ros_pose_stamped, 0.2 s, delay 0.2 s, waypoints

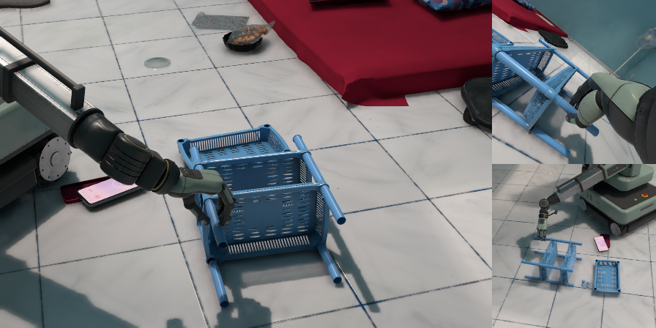R 74 -771 158, 19 -18 -97, 72 -64 26, 13, tips 15 31 124, 21 60 125, 5 58 125, -13 55 122. Camera -938 -1420 989, 75 42 -51, 49 -87 -1
pose: {position: {x: 0.0740, y: -0.7713, z: 0.1576}, orientation: {x: 0.904, y: 0.406, z: 0.053, w: 0.121}}
gripper: {position: 0.0128}
thumb: {thumb_x: 0.0150, thumb_y: 0.0312, thumb_z: 0.1241}
index: {index_x: 0.0206, index_y: 0.0596, index_z: 0.1253}
middle: {middle_x: 0.0045, middle_y: 0.0584, middle_z: 0.1251}
ring: {ring_x: -0.0125, ring_y: 0.0554, ring_z: 0.1220}

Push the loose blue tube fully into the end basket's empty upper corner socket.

pose: {position: {x: 0.0732, y: -0.7720, z: 0.1626}, orientation: {x: 0.902, y: 0.411, z: 0.013, w: 0.133}}
gripper: {position: 0.0000}
thumb: {thumb_x: 0.0160, thumb_y: 0.0532, thumb_z: 0.1161}
index: {index_x: 0.0199, index_y: 0.0471, index_z: 0.1203}
middle: {middle_x: 0.0039, middle_y: 0.0515, middle_z: 0.1220}
ring: {ring_x: -0.0116, ring_y: 0.0516, ring_z: 0.1203}
